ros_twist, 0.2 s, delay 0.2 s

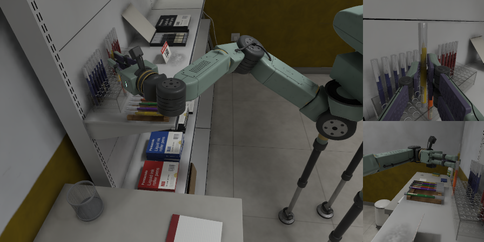R 886 -148 371, 53 -85 0, -85 -53 -1, 10. Base. Camera 786 532 728, -8 -73 -68, -98 17 -7

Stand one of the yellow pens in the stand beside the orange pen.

twist: {linear: {x: 0.001, y: 0.003, z: -0.022}, angular: {x: 0.00, y: 0.00, z: 0.00}}
gripper: {position: 0.008}
cmd_vel: {linear: {x: 0.000, y: 0.000}, angular: {z: 0.00}}
